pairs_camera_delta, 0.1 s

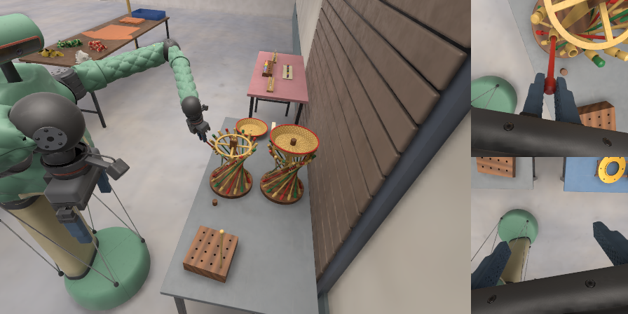R -281 108 494, -6 75 66, 8 66 -75, 110. L -162 -92 1228, 14 62 77, 76 43 -49, 15. Base. Camera 1868, 5 -75 -66

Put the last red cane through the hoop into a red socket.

R: position x=+0 y=+1 z=+0 rotation rx=+0.0 ry=+0.0 rz=+0.0 | L: position x=+15 y=+16 z=+38 rotation rx=+0.1 ry=+0.1 rz=-0.1 grip=-7 | base forward=+0 left=+0 turn_left=+0.0
